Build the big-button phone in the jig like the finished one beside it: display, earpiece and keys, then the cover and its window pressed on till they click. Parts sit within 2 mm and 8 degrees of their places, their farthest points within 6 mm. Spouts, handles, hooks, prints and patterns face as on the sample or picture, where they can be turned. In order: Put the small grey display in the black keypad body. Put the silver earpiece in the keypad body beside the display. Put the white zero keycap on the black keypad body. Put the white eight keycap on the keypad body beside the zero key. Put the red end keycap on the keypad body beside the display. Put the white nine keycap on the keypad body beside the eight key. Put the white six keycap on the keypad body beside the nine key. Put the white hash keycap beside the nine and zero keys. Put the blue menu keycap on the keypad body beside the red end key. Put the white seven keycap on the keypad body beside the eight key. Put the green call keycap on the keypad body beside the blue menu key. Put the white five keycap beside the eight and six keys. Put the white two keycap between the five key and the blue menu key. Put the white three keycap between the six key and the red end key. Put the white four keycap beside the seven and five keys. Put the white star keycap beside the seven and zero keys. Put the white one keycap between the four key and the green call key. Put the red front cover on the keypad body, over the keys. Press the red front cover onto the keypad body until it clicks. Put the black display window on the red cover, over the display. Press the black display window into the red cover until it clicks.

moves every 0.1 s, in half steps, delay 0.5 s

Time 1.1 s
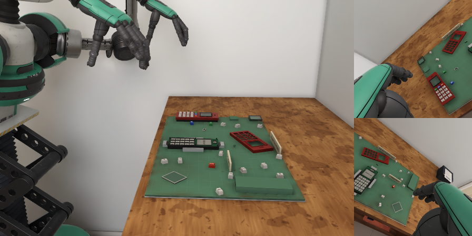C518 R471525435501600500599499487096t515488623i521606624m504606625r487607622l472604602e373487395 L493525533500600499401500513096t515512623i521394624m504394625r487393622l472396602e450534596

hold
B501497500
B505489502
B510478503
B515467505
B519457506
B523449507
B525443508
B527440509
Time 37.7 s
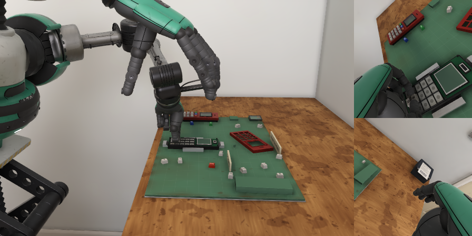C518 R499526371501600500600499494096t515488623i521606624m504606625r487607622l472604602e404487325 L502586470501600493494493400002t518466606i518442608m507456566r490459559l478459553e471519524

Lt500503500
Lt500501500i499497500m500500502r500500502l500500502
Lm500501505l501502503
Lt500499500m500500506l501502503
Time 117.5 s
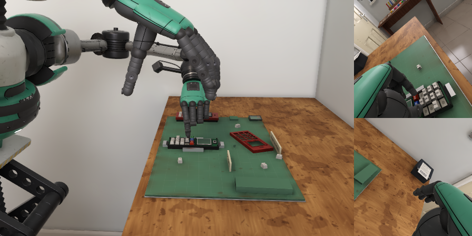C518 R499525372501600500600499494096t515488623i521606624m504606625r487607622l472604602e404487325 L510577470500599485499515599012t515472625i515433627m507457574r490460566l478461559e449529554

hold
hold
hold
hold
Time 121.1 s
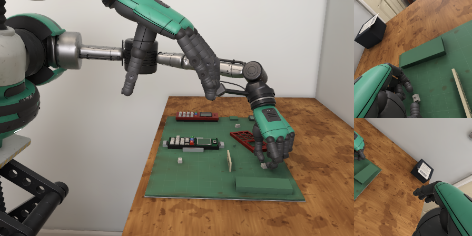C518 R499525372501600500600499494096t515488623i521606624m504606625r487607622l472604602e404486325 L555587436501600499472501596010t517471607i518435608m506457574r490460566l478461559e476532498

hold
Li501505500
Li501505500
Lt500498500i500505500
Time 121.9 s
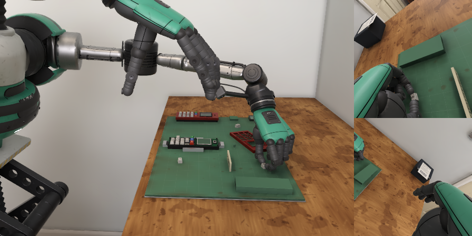C518 R499525372501600500600499494096t515488623i521606624m504606625r487607622l472604602e404486325 L555588436501600499472501596002t517466607i519442608m506457574r490460566l478461559e476532497

L497480501m500500497r500500497
L491470506500502500500m500500497r500500497l501499498
L481464512502504501500m500500497r500500497l500499498
L468468520506506501500m500500497r500499498e497470550
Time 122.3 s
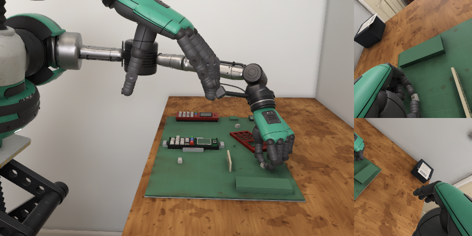C518 R499526372501600500600499494096t515488623i521606624m504606625r487607622l472604602e404486325 L555588436501600499472501596002t518467606i519443608m506457572r490460564l478461558e476532497

L456476529508508503500e492468561
L443488538508510503500
L436494542510512504500
L428500547512514503500
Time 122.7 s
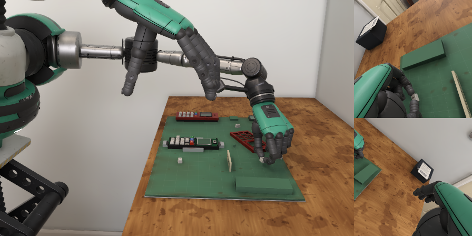C518 R499526371501600500600499494096t515488623i521606624m504606625r487607622l472604602e404486325 L552581437501600500474500596002t518466606i518443608m506457568r490460561l479460555e476529501

L424500550512514503500e474480571
L422500550512514503500e471478569
L420500549512516503500e471484562
L424500547512516503500e471490555
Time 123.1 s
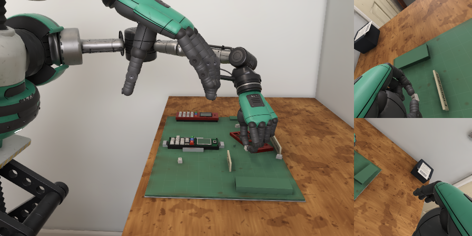C518 R499525372501600500600499494096t515488623i521606624m504606625r487607622l472604602e404487325 L540579445500600507481494598002t518466606i518443608m506457566r490459560l479460555e474524516

L432500545511514502500e469488549
L440506540511510502500
L449510532509510501500
L462514523506508501500
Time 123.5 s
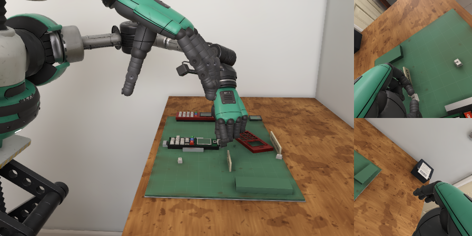C518 R499526372501600500600499494096t515488623i521606624m504606625r487607622l472604602e404487325 L526579454500599514490486599002t518466606i518443608m506457566r490459560l479460555e468520530

L476514516504504500500
L488508509
hold
hold
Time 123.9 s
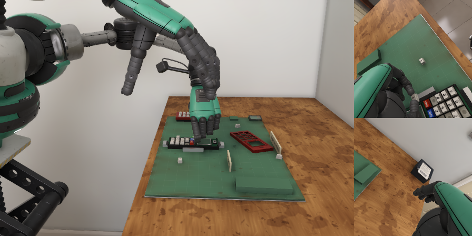C518 R499525372501600500600499494096t515488623i521606624m504606625r487607622l472604602e404486325 L513580463502598521498479598002t518466606i518443608m506457566r490459560l479460555e462519539

hold
L501502498497506501500
L501504498495510504500i501504498m500499500r499499499l500500499
L503506499496508502500
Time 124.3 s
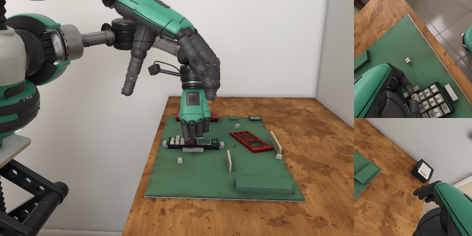C518 R499525372501600500600499494096t515488623i521606624m504606625r487607622l472604602e404486325 L510582465502597523500477597002t518466606i518443608m506457566r490459560l479460555e460519542

L500506500
L500508500
L499506502
L500504500
L500502500
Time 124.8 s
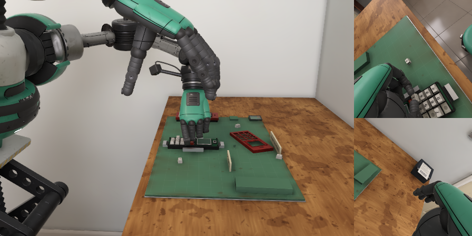C518 R499526372501600500600499494096t515488623i521606624m504606625r487607622l472604602e404486325 L510583465502598521505479598002t518466606i519443608m506456566r490458559l478460554e461520541

hold
Lt499498499i500503498
Lt500499500i500501500
Lt500501500i500499500
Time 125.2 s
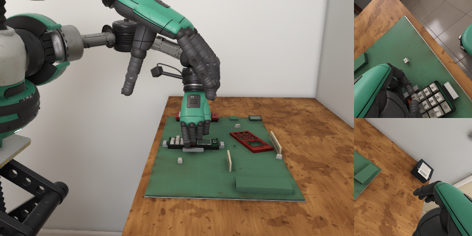C518 R499525372501600500600499494096t515488623i521606624m504606625r487607622l472604602e404486325 L510584465502598521505479598002t518466606i519443608m506456566r490458559l478460554e461521541

Lt500502500
Lt500503500i500498500
Lt500503500i500497500
Lt500501500i499496500m500500502r500500502l500500502
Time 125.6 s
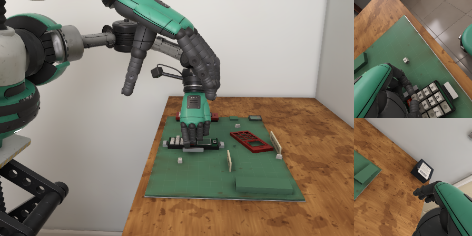C518 R499525372501600500600499494096t515488623i521606624m504606625r487607622l472604602e404486325 L510585465502598521505479598002t517466606i518443608m506456566r490458559l478460554e461521541

Lt500499500m500501505r500501504
Lm500500505r500501504
L500496500m500500505r500502503l500500502
L498494499m500500502r500501503
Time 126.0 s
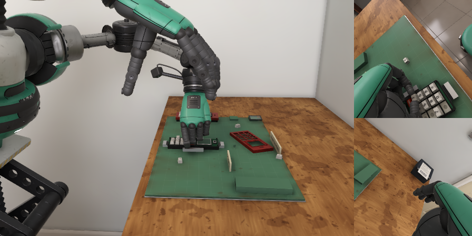C518 R499525372501600500600499494096t515488623i521606624m504606625r487607622l472604602e404486325 L510585465502598521505479598006t517469607i518441608m506456566r490458559l478460554e461521541

Lm500500502r500500502
Lr500500502l501500501
Ll501500501
hold
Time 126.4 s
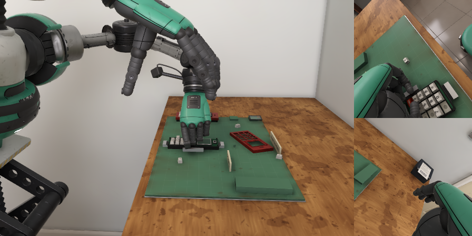C518 R499526372501600500600499494096t515488623i521606624m504606625r487607622l472604602e404486325 L510584465502598521505479598007t518469607i518437608m507456572r490460563l478460556e461521541

L500498500l500501501
L500490500
L500484500499500502500
L498480492497498501500l501500501
L496482481494496501500t500502500i500498499
L491488466490494501500e503494495
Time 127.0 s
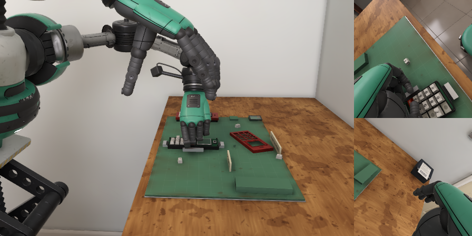C518 R499526372501600500600499494096t515488623i521606624m504606625r487607622l472604602e404486325 L510584464502598521505479598007t518469607i518437608m507456574r490460566l478460558e461521541

L488496455486492500500t500502500e503494495
L488498448484490499500e507504493
L487500445484490499500e507508493
L486508447484490499500
